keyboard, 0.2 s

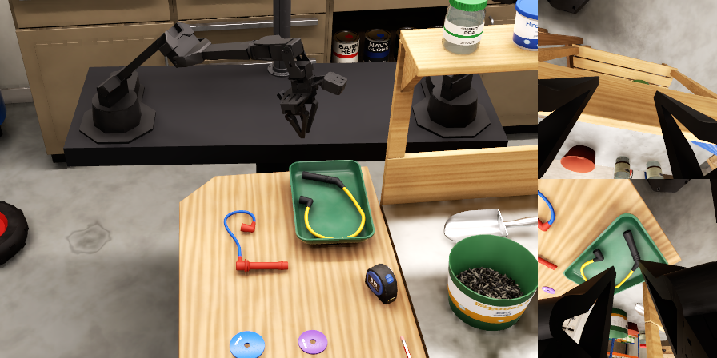R 77 1034 1406, 16 96 -21, 39 14 91, 28. L 735 1034 1438, -2 100 -1, 100 2 5, 66. Camera 2052, -1 64 77, 100 1 0

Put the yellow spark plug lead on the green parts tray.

esc
